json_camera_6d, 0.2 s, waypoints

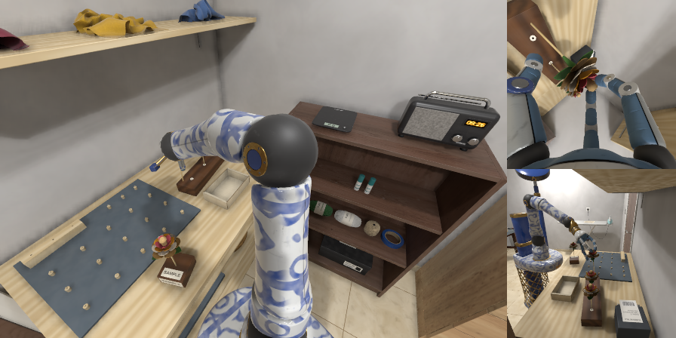R -278 -80 737, -36 -10 93, -24 -95 -19, 60, tips 0 -82 146, 14 7 149, -14 7 148. Base. Camera 1504, 0 -76 -65
{"arm": {"position": [-0.278, -0.080, 0.737], "rotation": [-0.902, 0.289, -0.320, -0.237, -0.953, -0.190], "gripper": 0.060, "thumb": [0.000, -0.082, 0.146], "index": [0.014, 0.007, 0.149], "middle": [-0.014, 0.007, 0.148]}, "base": [0.000, 0.000, 0.000]}

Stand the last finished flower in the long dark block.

{"arm": {"position": [-0.275, -0.085, 0.746], "rotation": [-0.902, 0.306, -0.304, -0.256, -0.947, -0.195], "gripper": 0.046, "thumb": [0.000, -0.082, 0.146], "index": [0.011, 0.006, 0.148], "middle": [-0.010, 0.007, 0.147]}, "base": [0.000, 0.000, 0.000]}
